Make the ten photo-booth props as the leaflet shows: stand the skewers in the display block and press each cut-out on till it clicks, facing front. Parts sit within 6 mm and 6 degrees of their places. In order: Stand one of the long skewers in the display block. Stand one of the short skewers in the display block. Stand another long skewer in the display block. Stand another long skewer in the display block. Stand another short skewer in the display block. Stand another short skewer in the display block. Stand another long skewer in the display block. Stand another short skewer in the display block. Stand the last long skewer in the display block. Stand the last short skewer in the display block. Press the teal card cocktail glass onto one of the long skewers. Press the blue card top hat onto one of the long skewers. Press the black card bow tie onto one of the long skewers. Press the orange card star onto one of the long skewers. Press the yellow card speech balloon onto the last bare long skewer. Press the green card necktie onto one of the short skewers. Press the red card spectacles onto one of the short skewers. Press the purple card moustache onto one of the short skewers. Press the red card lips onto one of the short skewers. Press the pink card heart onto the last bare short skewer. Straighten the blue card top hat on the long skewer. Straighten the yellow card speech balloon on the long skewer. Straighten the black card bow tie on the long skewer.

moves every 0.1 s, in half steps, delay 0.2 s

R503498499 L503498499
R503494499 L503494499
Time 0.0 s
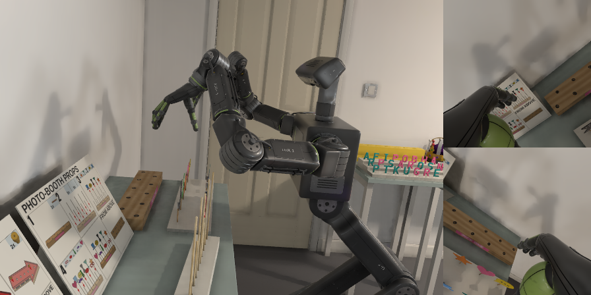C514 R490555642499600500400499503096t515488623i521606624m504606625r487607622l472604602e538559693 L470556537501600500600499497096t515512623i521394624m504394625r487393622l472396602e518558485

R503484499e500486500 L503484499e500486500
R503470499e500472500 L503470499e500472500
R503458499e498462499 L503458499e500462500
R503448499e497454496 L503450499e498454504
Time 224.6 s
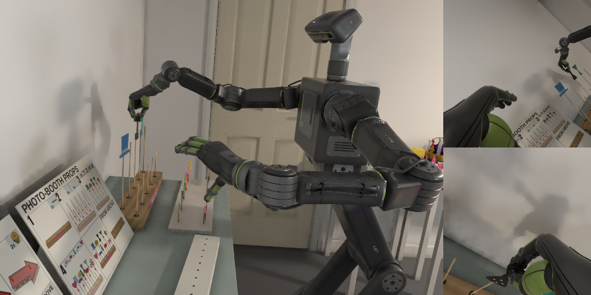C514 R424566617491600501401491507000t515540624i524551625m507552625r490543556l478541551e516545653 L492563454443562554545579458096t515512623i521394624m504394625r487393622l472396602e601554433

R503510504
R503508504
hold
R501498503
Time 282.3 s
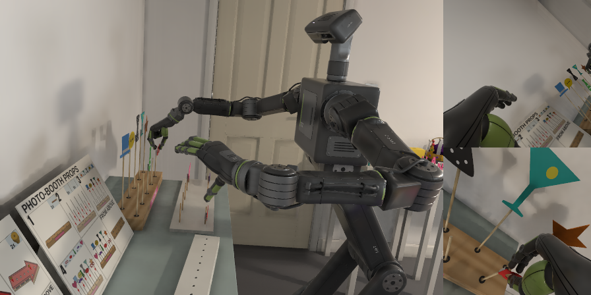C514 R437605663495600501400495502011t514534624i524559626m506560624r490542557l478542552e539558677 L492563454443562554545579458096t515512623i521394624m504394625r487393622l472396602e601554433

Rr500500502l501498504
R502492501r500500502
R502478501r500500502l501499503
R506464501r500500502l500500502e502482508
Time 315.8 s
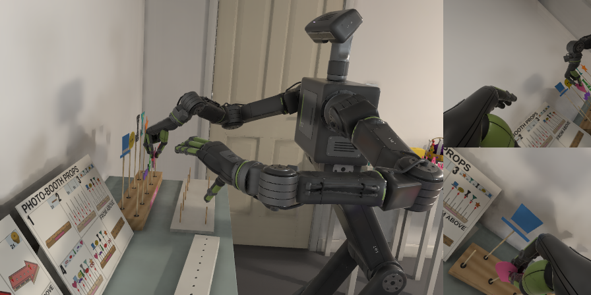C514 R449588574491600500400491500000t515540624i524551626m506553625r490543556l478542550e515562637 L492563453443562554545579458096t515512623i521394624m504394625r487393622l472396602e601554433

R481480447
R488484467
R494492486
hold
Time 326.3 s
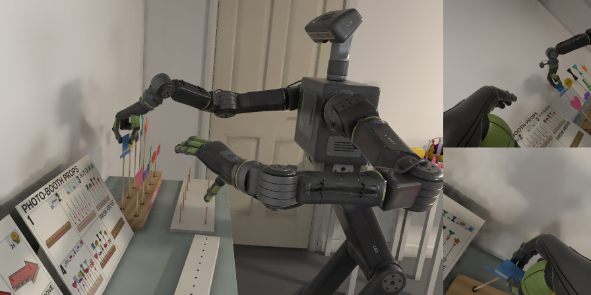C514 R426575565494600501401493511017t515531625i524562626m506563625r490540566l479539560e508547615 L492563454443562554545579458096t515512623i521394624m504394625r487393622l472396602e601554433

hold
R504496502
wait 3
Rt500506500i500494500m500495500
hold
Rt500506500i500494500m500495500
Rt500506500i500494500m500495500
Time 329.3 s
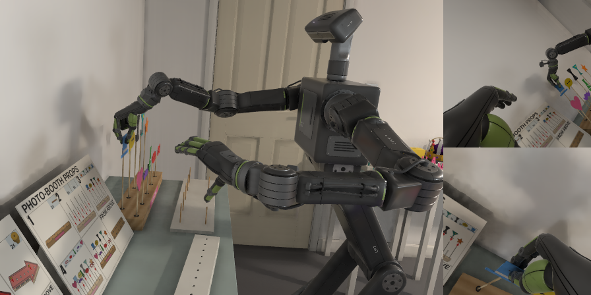C514 R425575565497600497400497508000t515541625i524552626m506554625r490541557l478541552e508546615 L492563454443562554545579458096t515512623i521394624m504394625r487393622l472396602e601554433

Rt500496500i500505500m500504500
R504498502t500490499i501512500m500510499r500499502l501500502
Ri500509499m500509500r500500504l501498503
Rt500494500m500504501r500499504l501499505
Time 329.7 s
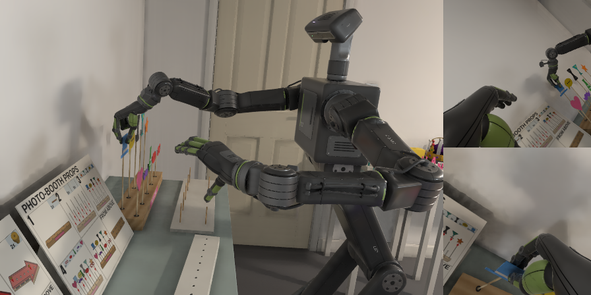C514 R425575565497600497400497508003t515538625i524556626m506557625r491540557l478540552e508546615 L492563453443562554545579458096t515512623i521394624m504394625r487393622l472396602e601554433

Rt500498500i499501500m500500501r499501505
R503488504r499500504l500500502
R503472504r500501503l500500502
R502456501i500499500r500500502l500500502
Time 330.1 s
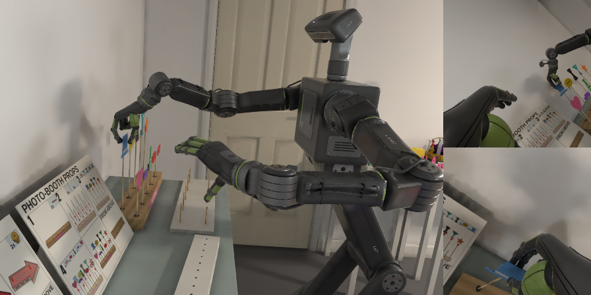C514 R425575565497600497400497508018t515530624i524564625m506563626r490540563l479539557e508546615 L492563454443562554545579458096t515512623i521394624m504394625r487393622l472396602e601554433

R502444501r500500502
R502444513e498464504
R504460531500496500500
R503478558501494503500
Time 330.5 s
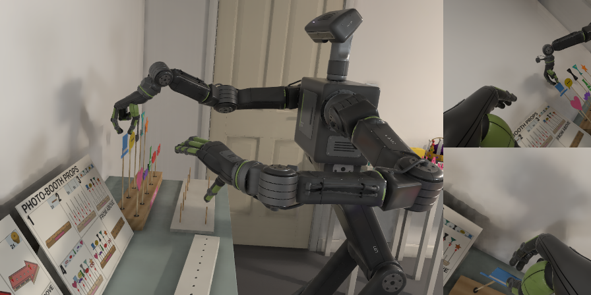C514 R425565565497600497400497508017t515531624i524563626m506563626r490540566l479539559e508541614 L492563453443562554545579458096t515512623i521394624m504394625r487393622l472396602e601554433

R501492578501492503500
R501502587504490502500
R501504582504490502500
R503504565501492503500
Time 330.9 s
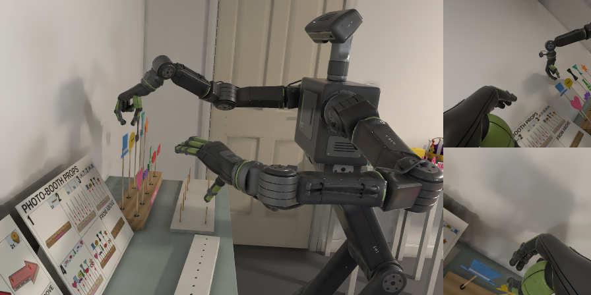C514 R425562579495600498400495503017t515531624i524563625m506563626r490540566l479539559e508540625 L492563454443562554545579458096t515512623i521394624m504394625r487393622l472396602e601554433

R503504545
R502502526502498501500
hold
R503498504
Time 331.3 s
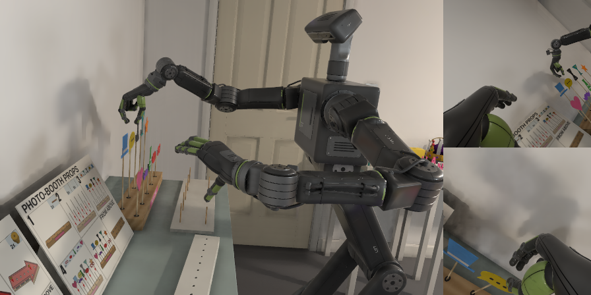C514 R425563591494600499400494498017t515531624i524563625m506563626r490540566l479539559e510544636 L492563454443562554545579458096t515512623i521394624m504394625r487393622l472396602e601554433

R503498504
hold
hold
R506516501
R508536498
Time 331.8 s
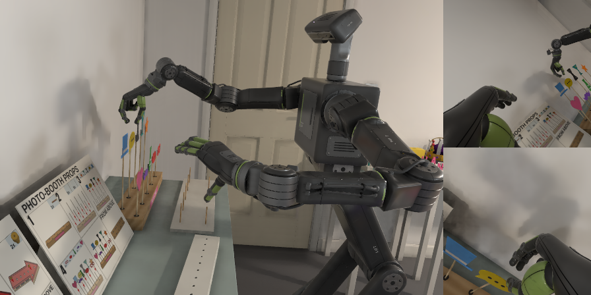C514 R425563592494600500400494497017t515531624i524563625m506563626r490540566l479539559e510544637 L492563454443562554545579458096t515512623i521394624m504394625r487393622l472396602e601554433

R507550499
R504552502
R504546502
R504532502
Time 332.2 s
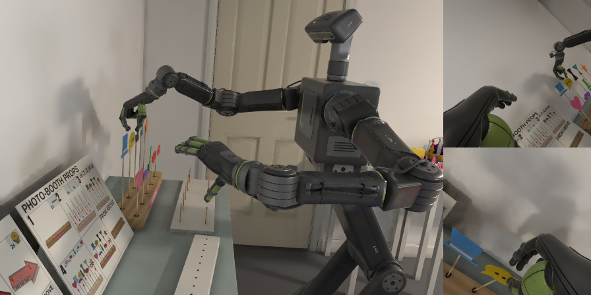C514 R425571591494600500400494498017t515531624i524563625m506563626r490540566l479539559e511548638 L492563453443562554545579458096t515512623i521394624m504394625r487393622l472396602e601554433

R502514501e502502501
R502504501
hold
hold
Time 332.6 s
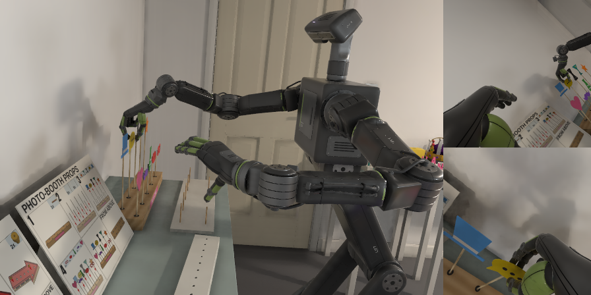C514 R425578591494600500400494498017t515531624i524563625m506563626r490540566l479539559e512552638 L492563454443562554545579458096t515512623i521394624m504394625r487393622l472396602e601554433

hold
Rt500505500i500495500m500494500
hold
Rt500505500i500494500m500494500
Rt500504500i500494500m500494500
Rt500504500i500494500m500494500
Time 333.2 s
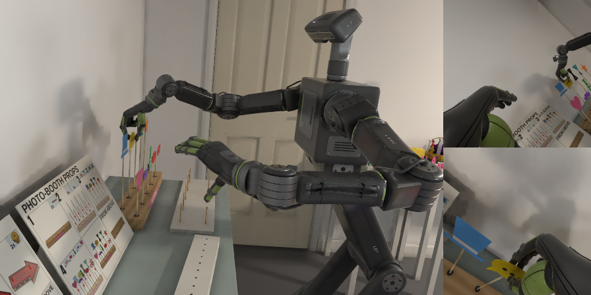C514 R425578591494600500400494498010t515534624i524559626m507558626r490540566l479539559e512552639 L492563454443562554545579458096t515512623i521394624m504394625r487393622l472396602e601554433

Rt500504500i500494500m500495500
Rt500505500
Rt500503499i499498499m500498499
Rt501508497i498496498m499496497r500500498l500500499
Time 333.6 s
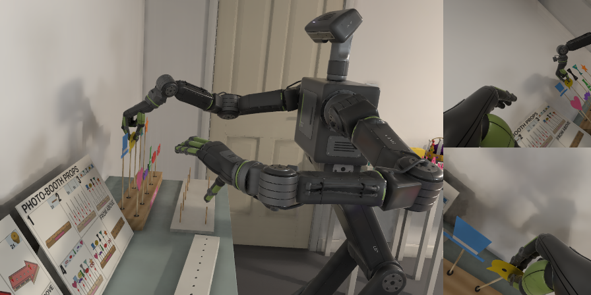C514 R425578591494600500400494498000t515538625i524553626m507552626r490540566l479539559e512552639 L492563454443562554545579458096t515512623i521394624m504394625r487393622l472396602e601554433

Rt501512495i498494497m499493496r500500497l501500497
Rt502514494i499497498
Rt502514495i500499499r500500497l501501497
R500496504496502495500i500499499r500500497l501501498
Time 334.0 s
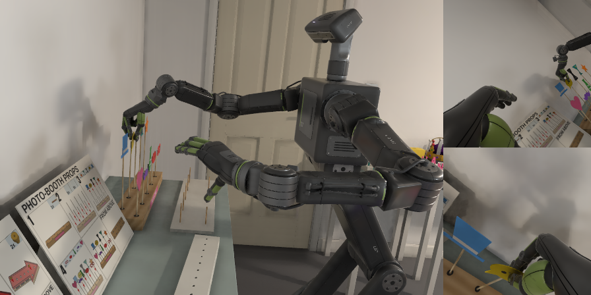C514 R425578591494600500400494498000t514538625i523549625m506551625r490540564l479539558e512552639 L492563454443562554545579458096t515512623i521394624m504394625r487393622l472396602e601554433

R494494506493506492500t502513496i500499499l500500498
R492494507491508491500i500499499r500500497l500500498
R494496508490506493500
R497496505493504496500t502514495i500499499r500501497l500501498
